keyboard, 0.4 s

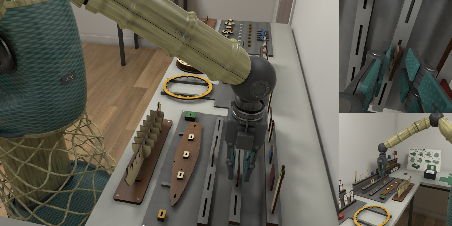R 156 516 535, 0 100 0, 97 0 -22, 22. Base. Camera 591, -1 56 83, 100 1 0

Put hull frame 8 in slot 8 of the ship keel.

> f3 s1
